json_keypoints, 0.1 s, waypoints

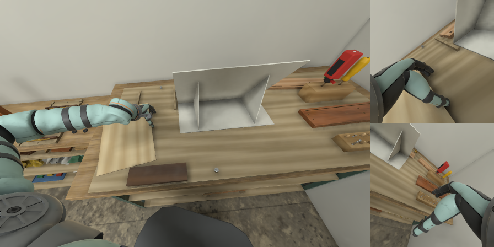R 350 -458 285, -1 0 -100, 100 0 -1, 81, tips 13 -10 103, 18 89 104, 3 90 105. L 501 291 26, 13 -22 -97, -95 -31 -6, 70, tips 14 2 105, 18 -80 105, 4 -81 105. Base. Head 15 42. Camera 161 21 480, 59 19 -78, 26 -97 -5
{"right": {"points": [350.8, -458.1, 405.4, 299.9, -457.9, 285.7, 400.5, -457.9, 285.1], "thumb": [12.6, -10.3, 103.3], "index": [17.8, 89.0, 104.3], "middle": [3.4, 89.6, 105.3]}, "left": {"points": [485.0, 317.1, 141.9, 458.5, 277.1, 23.1, 543.5, 304.9, 28.6], "thumb": [14.0, 1.8, 104.5], "index": [17.7, -80.1, 105.5], "middle": [3.6, -80.5, 105.2]}, "base": [0.0, 0.0, 0.000], "head": [0.262, 0.732]}

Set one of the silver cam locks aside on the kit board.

{"right": {"points": [350.5, -457.7, 405.6, 300.0, -457.6, 285.6, 400.6, -457.5, 285.5]}, "left": {"points": [472.8, 346.0, 140.6, 446.2, 306.4, 21.6, 531.9, 334.6, 27.4], "thumb": [8.0, 2.7, 104.3], "index": [17.7, -80.3, 105.4], "middle": [3.5, -80.5, 105.2]}, "base": [-0.1, 0.4, -0.001], "head": [0.251, 0.734]}
